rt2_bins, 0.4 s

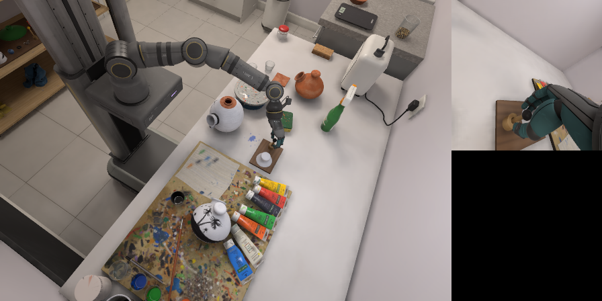R 656 147 803, 0 0 -100, 71 -71 0, 28, tips 13 20 104, 18 60 105, 4 60 105. Base. Camera 677 -442 1633, -18 46 -87, 87 49 8

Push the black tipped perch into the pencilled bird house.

0 128 128 126 128 128 128 167 128 128 128 128 128 128 128 128 128 128 128 128
